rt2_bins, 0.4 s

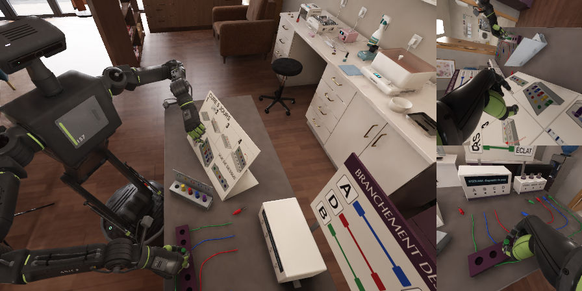R 616 -173 70, 3 50 -86, 100 -5 1, 4, tips 15 33 124, 16 60 126, 6 44 74, -10 40 67, -21 39 59. L 461 242 178, 53 22 -82, -37 93 1, 24, tips 15 -20 124, 15 -74 126, 7 -43 74, -10 -40 66, -21 -39 59. Base. Camera 804 -276 842, -29 58 -76, 89 45 0

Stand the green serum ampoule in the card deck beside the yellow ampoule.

0 127 128 141 128 128 128 254 130 136 125 129 119 124 128 128 125 128 128 125 129 128 126 128 128 128 128 128 128 191 128 128 128 128 128 128 128 128 128 128 128 128 128 128 128 128 128 128
